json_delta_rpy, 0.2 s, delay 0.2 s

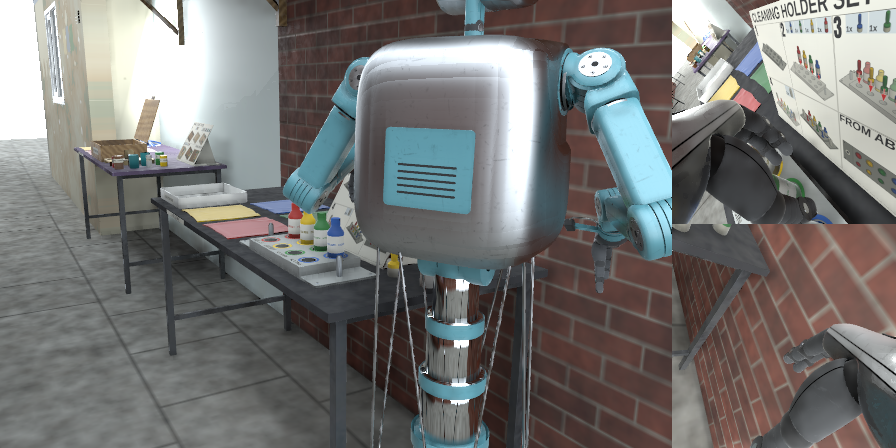R 250 -241 100, 0 0 -100, 98 18 0, 96, tips 15 -12 123, 21 106 124, 4 106 125. L 344 454 199, 0 1 -100, -63 -78 -1, 49, tips 15 -15 124, 21 -79 125, 4 -79 126. Base. Camera -1187 -489 532, 81 54 -22, 56 -83 0

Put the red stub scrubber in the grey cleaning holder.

{"left": {"position": {"x": -5.5, "y": -38.8, "z": -5.2}, "rotation": {"roll": 0.0, "pitch": 0.2, "yaw": 1.1}}}
